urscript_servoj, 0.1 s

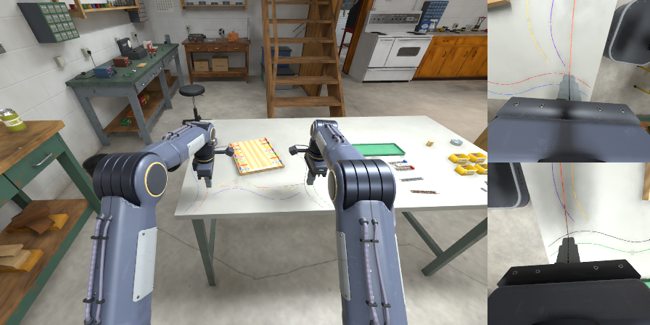R joints -16 54 -35 50 7 79 80, 631 -236 79, 0 -1 -100, 100 6 0, 0. L joints -17 50 -15 59 -9 75 103, 607 153 78, 0 0 -100, -100 -6 0, 0. Torso joints 421. Camera 60 3 627, 78 2 -63, 3 -100 0
servoj([-0.2791, 0.9454, -0.6041, 0.8799, 0.1274, 1.3702, 1.3879]) # right
rq_move(255) # right
servoj([-0.3046, 0.8715, -0.2680, 1.0249, -0.1497, 1.3116, 1.7996]) # left
rq_move(255) # left
set_torso([0.421])

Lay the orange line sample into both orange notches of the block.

servoj([-0.2637, 0.9460, -0.5903, 0.8687, 0.1433, 1.3265, 1.3716]) # right
rq_move(246) # right
servoj([-0.3034, 0.8819, -0.2710, 1.0026, -0.1505, 1.2988, 1.8057]) # left
rq_move(246) # left
